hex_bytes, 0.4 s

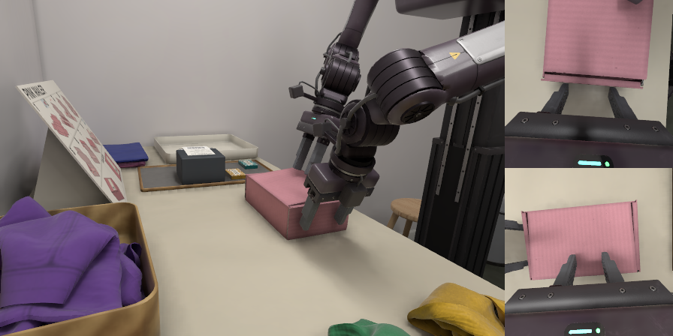R 123 188 691, -32 94 -13, -38 -1 93, 41. L 141 249 550, -15 92 37, 92 0 38, 66. Base. Camera 290, 1 27 96, 100 -4 0

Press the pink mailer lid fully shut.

7A57F98FE8008008009FF80080080080080080065F800800800
